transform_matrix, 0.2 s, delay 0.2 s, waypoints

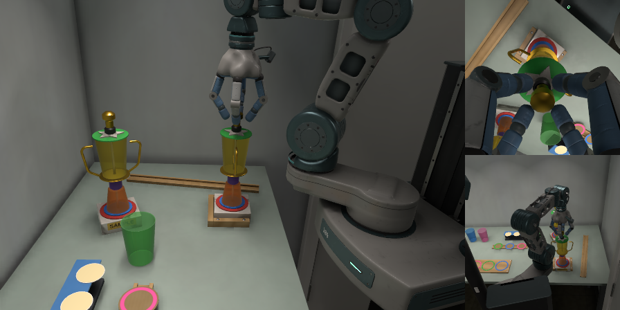R 311 -268 297, 0 0 -100, 42 91 0, 39, tips 0 -29 157, 29 0 158, 0 29 158, -29 0 157. Base. Camera 578 499 553, -29 -86 -41, -95 30 5
matrix: -0.909 0.416 -0.004 0.311 0.416 0.909 -0.001 -0.268 0.003 -0.003 -1.000 0.297; gripper: 0.039; thumb: 0.000 -0.029 0.157; index: 0.029 0.000 0.158; middle: 0.000 0.029 0.158; ring: -0.029 0.000 0.157
base: 0.000 0.000 0.000

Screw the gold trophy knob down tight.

matrix: -0.909 0.416 -0.004 0.311 0.416 0.909 -0.001 -0.269 0.003 -0.003 -1.000 0.297; gripper: 0.024; thumb: 0.000 -0.021 0.157; index: 0.020 0.000 0.158; middle: 0.000 0.020 0.158; ring: -0.021 0.000 0.157
